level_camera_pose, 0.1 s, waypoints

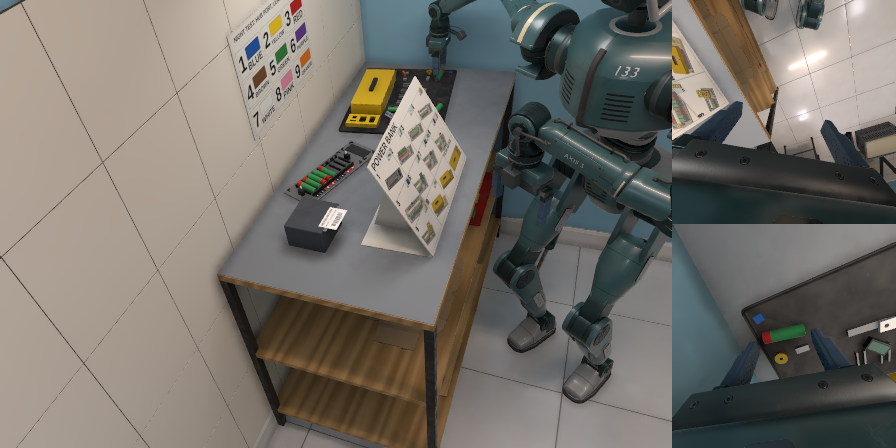R 249 996 1854, 0 100 1, -42 0 -91, 73. L 286 821 889, 0 100 0, 55 0 -84, 110. Base. Camera 1044, -9 68 73, 99 13 0
R562749714500600501458500409073 L571705472500600500555500416110 B500500500

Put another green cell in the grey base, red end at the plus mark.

R562753713500600501459500409073
